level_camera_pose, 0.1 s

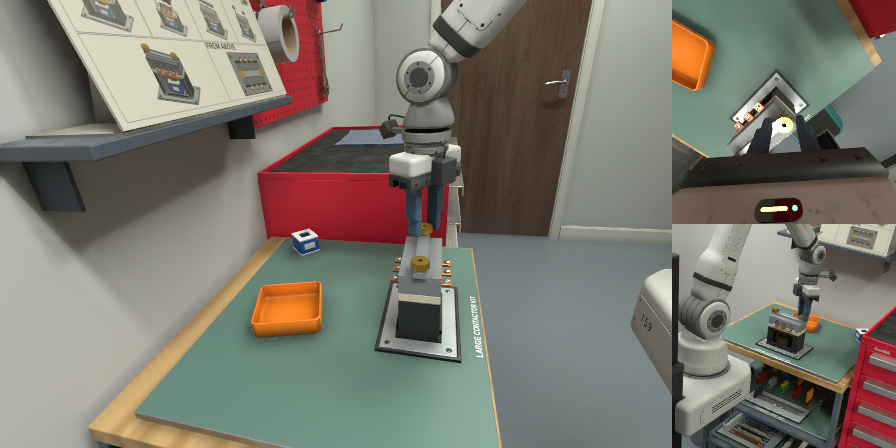R 126 244 531, 1 100 0, 81 0 59, 34. Base. Camera 1199, -3 40 92, 100 7 0
R532561383501600500581500559034 B500500500

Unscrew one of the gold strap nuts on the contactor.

R532561383501600499595500532034
